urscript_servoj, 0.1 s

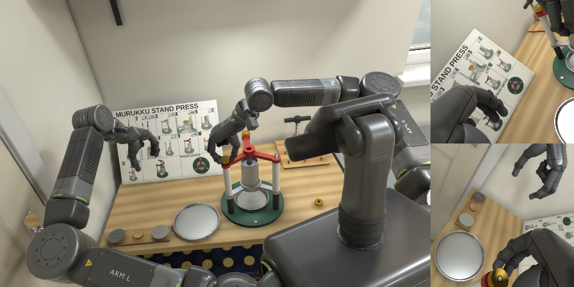R joints 119 20 -91 92 104 -60 11, 485 65 248, -1 0 -100, 45 89 -1, 20, tips 15 30 124, 24 66 125, 7 64 124, -10 41 59, -21 40 53. L joints 111 54 -78 79 108 -79 -22, 567 287 271, 0 0 -100, -65 76 0, 59, tips 15 -10 124, 24 -84 125, 7 -84 125, -10 -41 66, -21 -39 60. Torso joints 201. Base. Camera -173 287 794, 78 -23 -58, -36 -93 -11
servoj([2.0766, 0.3510, -1.5811, 1.6048, 1.8088, -1.0416, 0.1942]) # right
rq_move(203) # right
set_thumb([0.015, 0.030, 0.124]) # right
set_index([0.024, 0.066, 0.125]) # right
set_middle([0.007, 0.064, 0.124]) # right
set_ring([-0.010, 0.041, 0.059]) # right
set_little([-0.021, 0.040, 0.053]) # right
servoj([1.9420, 0.9489, -1.3665, 1.3721, 1.8820, -1.3823, -0.3842]) # left
rq_move(97) # left
set_thumb([0.015, -0.010, 0.124]) # left
set_index([0.024, -0.084, 0.125]) # left
set_middle([0.007, -0.084, 0.125]) # left
set_ring([-0.010, -0.041, 0.066]) # left
set_little([-0.021, -0.039, 0.060]) # left
set_torso([0.201])
set_base([0.000, 0.000, 0.0000])

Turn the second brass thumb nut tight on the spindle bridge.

servoj([2.2140, 0.3128, -1.7032, 1.7143, 1.5952, -1.0576, 0.8138]) # right
rq_move(242) # right
set_thumb([0.018, 0.048, 0.118]) # right
set_index([0.023, 0.056, 0.122]) # right
set_middle([0.006, 0.055, 0.121]) # right
set_ring([-0.010, 0.041, 0.057]) # right
rq_move(98) # left
set_thumb([0.015, -0.009, 0.124]) # left
